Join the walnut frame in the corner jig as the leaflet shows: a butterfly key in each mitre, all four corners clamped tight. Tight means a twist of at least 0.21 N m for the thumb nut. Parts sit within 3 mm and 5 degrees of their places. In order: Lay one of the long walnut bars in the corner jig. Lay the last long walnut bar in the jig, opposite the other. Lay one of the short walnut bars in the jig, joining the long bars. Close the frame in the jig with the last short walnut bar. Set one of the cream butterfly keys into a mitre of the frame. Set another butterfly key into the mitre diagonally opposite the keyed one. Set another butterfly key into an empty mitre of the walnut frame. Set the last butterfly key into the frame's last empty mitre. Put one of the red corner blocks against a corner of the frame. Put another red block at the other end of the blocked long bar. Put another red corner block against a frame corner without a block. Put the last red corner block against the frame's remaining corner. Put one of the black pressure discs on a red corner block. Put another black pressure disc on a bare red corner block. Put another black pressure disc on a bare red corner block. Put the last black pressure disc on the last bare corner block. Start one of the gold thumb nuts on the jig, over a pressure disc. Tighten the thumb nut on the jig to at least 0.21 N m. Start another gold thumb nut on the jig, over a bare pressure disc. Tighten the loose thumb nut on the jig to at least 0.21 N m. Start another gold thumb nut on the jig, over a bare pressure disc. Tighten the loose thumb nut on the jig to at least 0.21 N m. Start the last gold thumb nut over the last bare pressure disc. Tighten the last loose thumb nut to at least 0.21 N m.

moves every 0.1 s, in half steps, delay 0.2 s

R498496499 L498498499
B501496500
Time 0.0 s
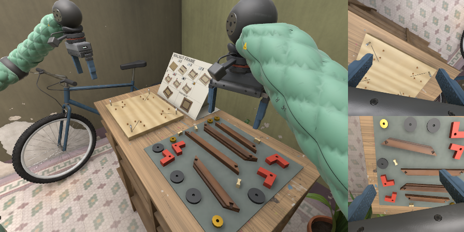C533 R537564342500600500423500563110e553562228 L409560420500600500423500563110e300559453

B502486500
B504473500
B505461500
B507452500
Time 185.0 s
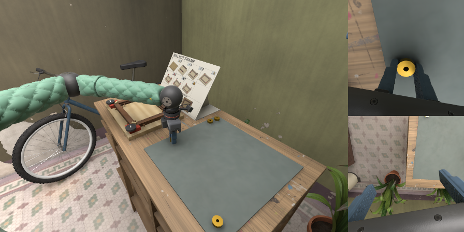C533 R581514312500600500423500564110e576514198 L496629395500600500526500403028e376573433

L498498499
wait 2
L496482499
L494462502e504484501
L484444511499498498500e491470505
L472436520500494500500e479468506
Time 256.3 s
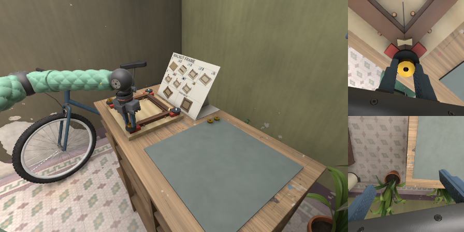C533 R581514312500600500423500564110e576513198 L448615408499600500579500438027e324569431

L498498501500612500500e505496503
L498498501499612498500
L498498501499612498500
L498498501500612500500
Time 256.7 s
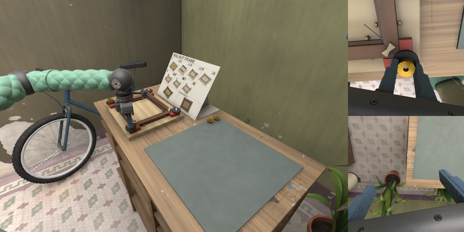C533 R581514312500600500423500564110e576513198 L448615408499600500510500400027e324568431

L498498501500612500500e505496503
L498498501500612500500
L498498501500612500500
L498498501499612498500
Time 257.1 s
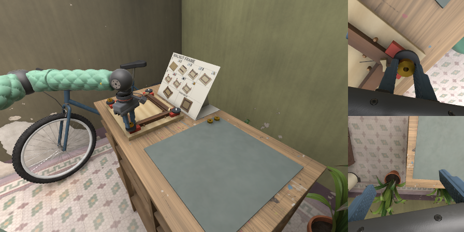C533 R581514312500600500423500564110e576513198 L448616408500600500434500425027e324567431

L498498501500610500500e507498502
L498498501500612500500
L498498501500610500500
L498498501500610500500
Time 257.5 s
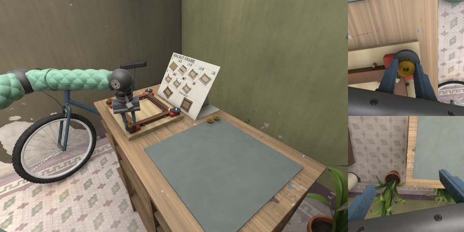C533 R581514312500600500423500564110e576513198 L448616408500600500400500498027e324567431

L498498501500610500500e507496502
L500498500500612500500
L500498500500610500500
L500498500500608500500
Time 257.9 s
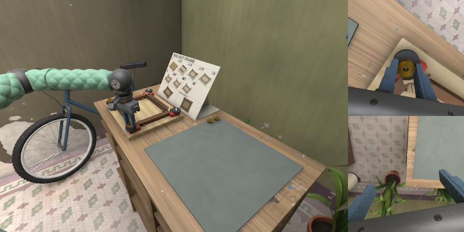C533 R581514312500600500423500564110e577513198 L447616408500600500430500571027e323566431

L500498500500574500500
L500498500500532500500
hold
hold
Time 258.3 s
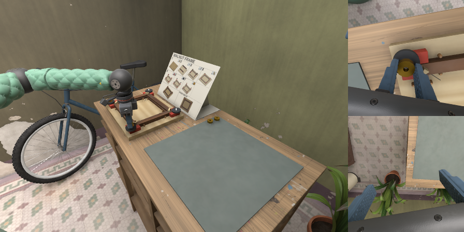C533 R581514312500600500423500564110e577513198 L447616408500600500485500599027e324567431

L498498499500500500500
hold
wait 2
L498498499500498500515
L500498500500488500511
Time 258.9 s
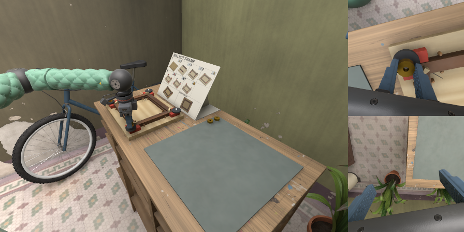C533 R581514312500600500423500564110e577513198 L447616408500600500486500599027e323567431

L500498500500470500500
L498498499500438500500
L498498499500406500500
L498498499499390498500e504504501
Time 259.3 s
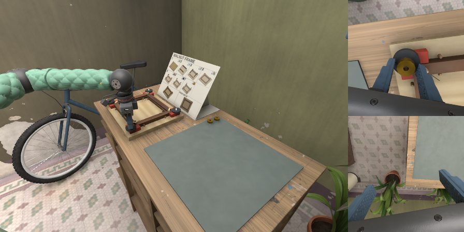C533 R581514312500600500423500564110e576513198 L448616408500600500463500593038e324567431

L498498499499390498500
L496496501500390500500
L498498499500390500500
L499498498500390500500e507506502
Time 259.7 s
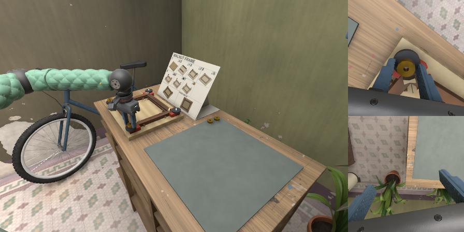C533 R581514312500600500423500564110e577513198 L447616408500600500407500537038e323568431

L498498499500388500500
L498496501500390500500
L498498499500388500500
L498498499500390500500e509504502
